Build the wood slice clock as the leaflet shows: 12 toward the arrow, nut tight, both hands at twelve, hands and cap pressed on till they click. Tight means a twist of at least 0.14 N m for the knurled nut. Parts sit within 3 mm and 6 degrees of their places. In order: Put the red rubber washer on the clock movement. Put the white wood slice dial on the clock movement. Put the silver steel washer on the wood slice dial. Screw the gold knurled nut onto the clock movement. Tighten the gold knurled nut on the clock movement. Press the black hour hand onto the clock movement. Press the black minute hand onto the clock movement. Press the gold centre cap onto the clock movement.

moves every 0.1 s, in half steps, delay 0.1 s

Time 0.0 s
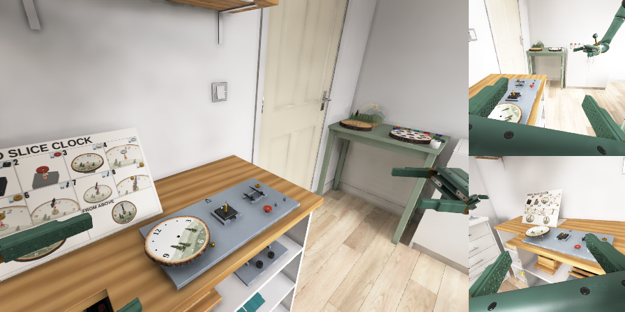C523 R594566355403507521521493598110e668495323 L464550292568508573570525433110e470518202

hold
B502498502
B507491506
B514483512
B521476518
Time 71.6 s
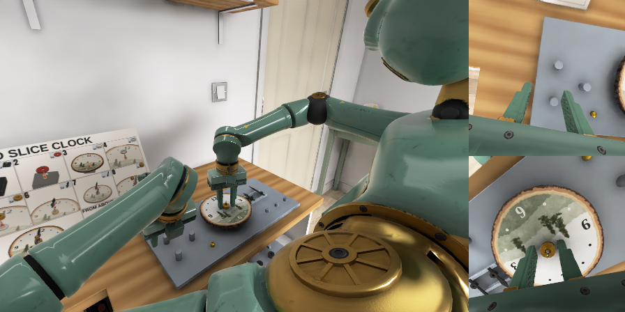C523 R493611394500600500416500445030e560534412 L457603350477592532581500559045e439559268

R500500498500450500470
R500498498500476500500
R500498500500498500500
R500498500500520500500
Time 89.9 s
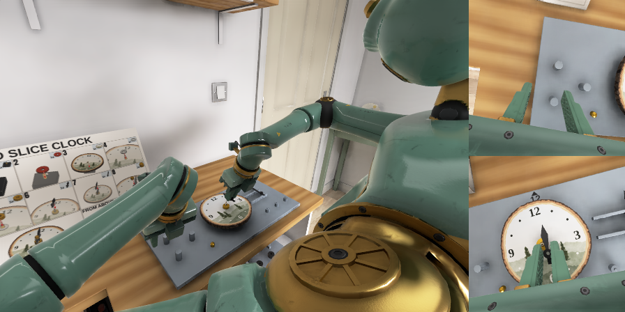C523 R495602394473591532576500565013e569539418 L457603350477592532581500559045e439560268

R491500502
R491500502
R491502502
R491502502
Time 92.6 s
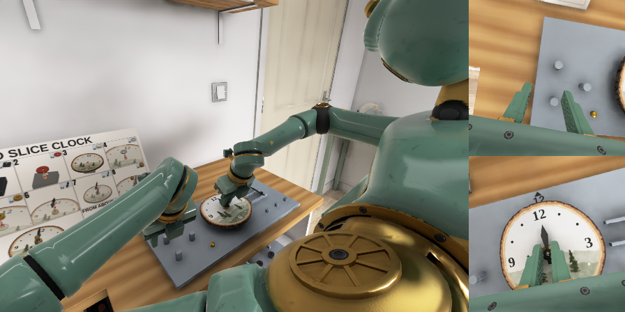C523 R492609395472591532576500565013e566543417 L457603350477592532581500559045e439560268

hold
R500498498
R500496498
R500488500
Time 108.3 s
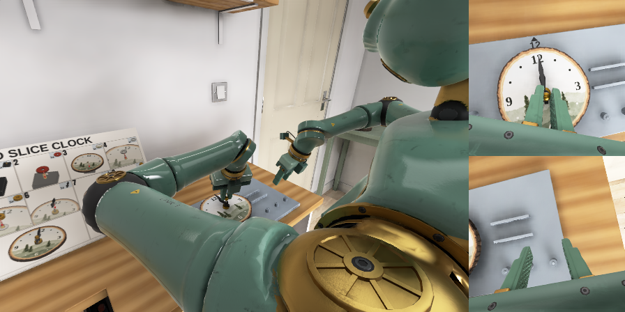C523 R541603422474592530574500567045e624538426 L492604394488592537595500532011e455553318

L500504498
L500506500
L500506500e502496502
L500504498e500490502
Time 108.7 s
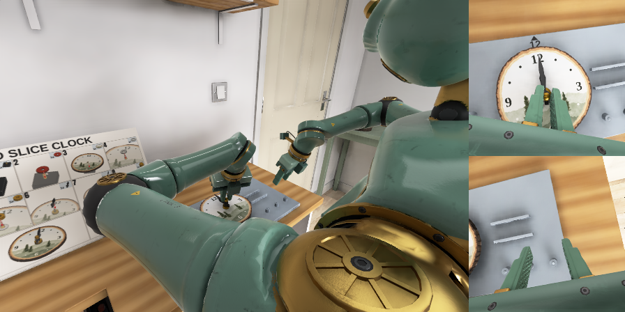C523 R541603422474592530575500567045e624538426 L492605394488592537595500533011e455553318

L502502498e500488502
L500502500e500492502
hold
hold
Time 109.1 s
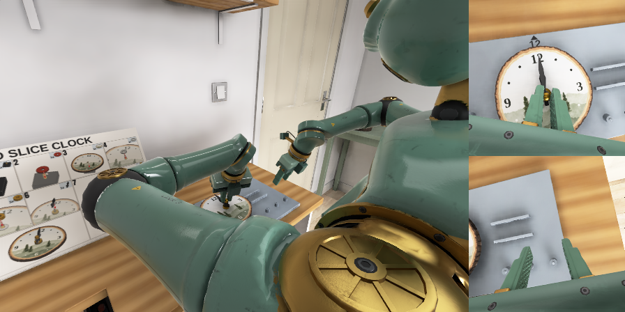C523 R541603422474592530575500567045e624538426 L492606394487592538595500533011e454551318

hold
L500504498
L500506498
L500508498
L500510498
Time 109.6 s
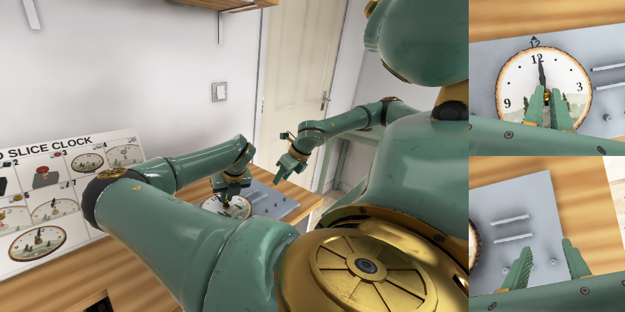C523 R541603422474592530575500567045e624538426 L492606394487592538595500532011e454551318

L500514498
L500514500
L500516498
L500500500500500500500
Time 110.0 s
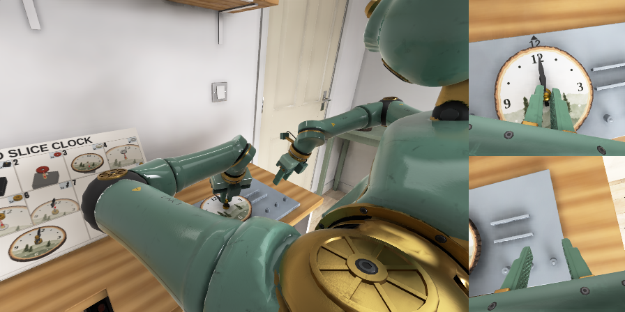C523 R541603422474592530575500567045e624538426 L492606394487591538595500532011e454552318

L500500500498500500500
hold
hold
hold
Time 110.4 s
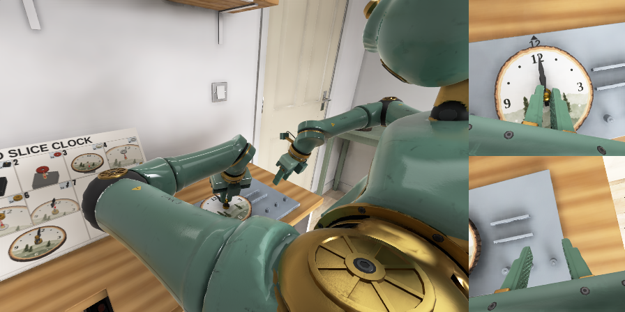C523 R541603422474592530574500567045e624538426 L492606395487592538595500533011e454552318

hold
L500500498500500500515
L500500498500500500513
hold
hold
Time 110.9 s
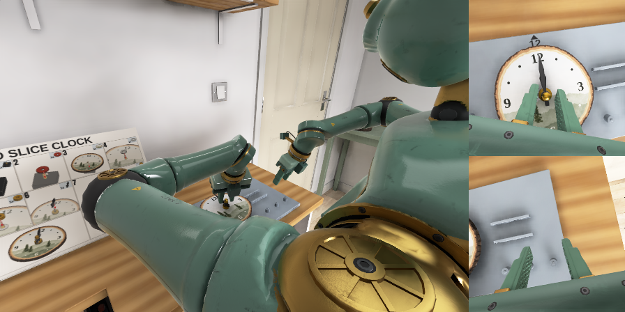C523 R541603422474592530575500567045e624538426 L492607394487592538595500532024e454552318

hold
L500490498
L500480498
L490468486500498500500
L477460471500494500540
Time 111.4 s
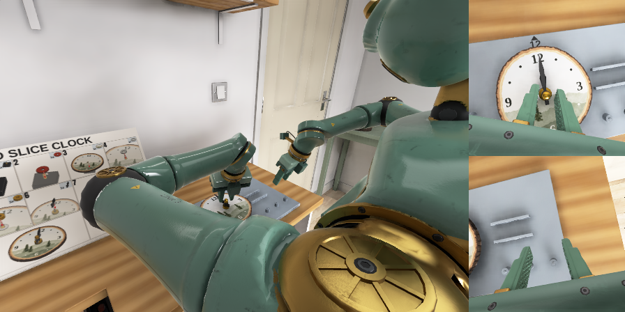C523 R541603422474592530575500567045e624538426 L492604394487592538595500533024e453549317

L459464450500490500540
L444472429498486500531
L436484419498484500500
L432492416498484500500
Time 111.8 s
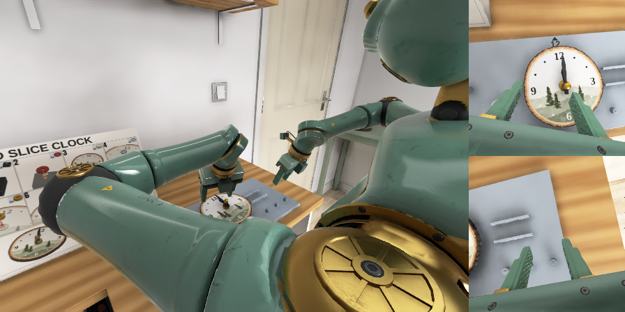C523 R541603422474592530574500567045e624538426 L480596379484592536591500542070e444545303

L432500416498484500500
L434508417500484502500
L439516422500484502500
L444520429498486500500
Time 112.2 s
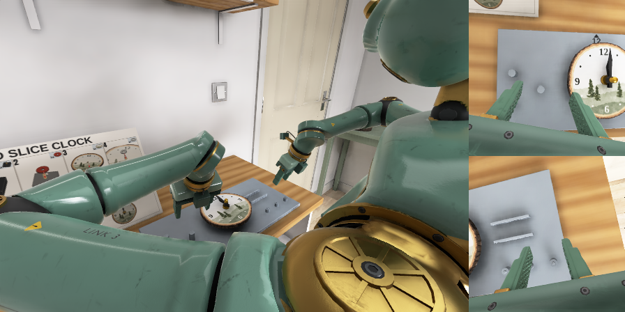C523 R541603422474592530574500567045e624538426 L468597363480592534586500551070e438545283

L454524441498488500500
L466524455498492500500
L477520471498494500500
L488512486
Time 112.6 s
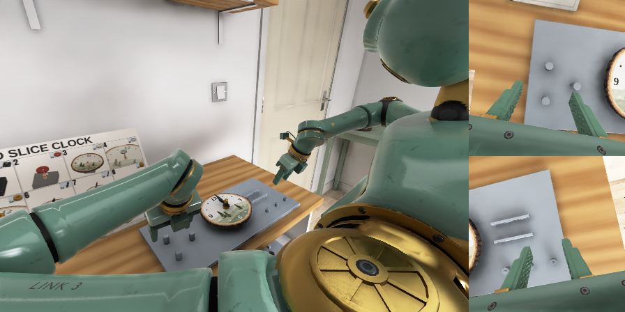C523 R541603422474592530574500567045e624538426 L458603351478592532581500558070e437548270

L495506493500498502500
hold
hold
hold
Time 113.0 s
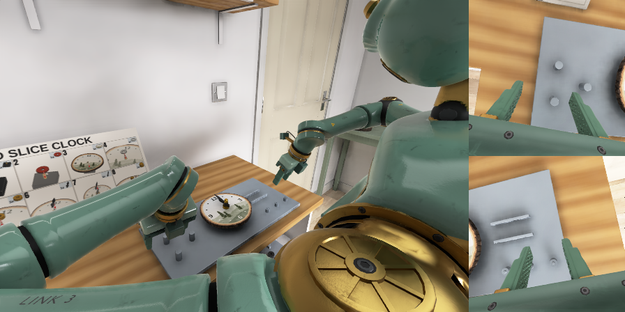C523 R541603422474592530575500567045e624538426 L457603350477592531581500559070e437548269

hold
hold
hold
hold
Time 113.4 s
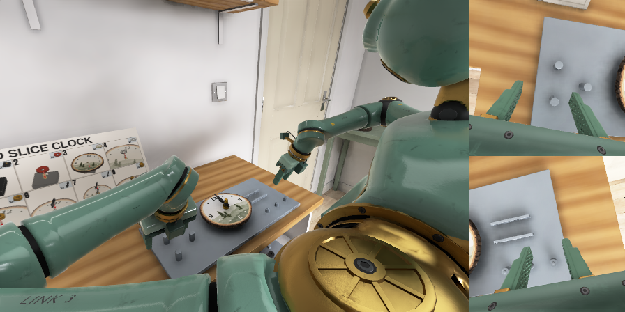C523 R541603422474592530574500567045e624538426 L457603350477592531581501559070e437548269

hold
hold
hold
hold
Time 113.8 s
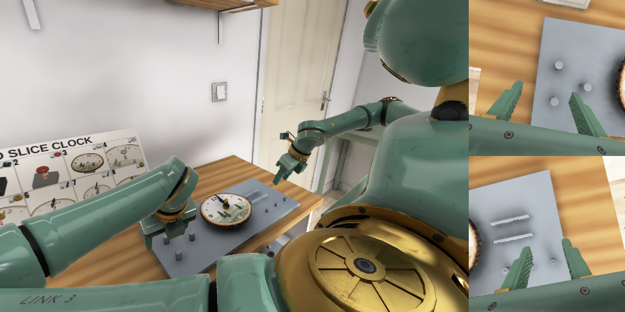C523 R541603422474592530574500567045e624538426 L457603350477592531581501559070e437548269

done
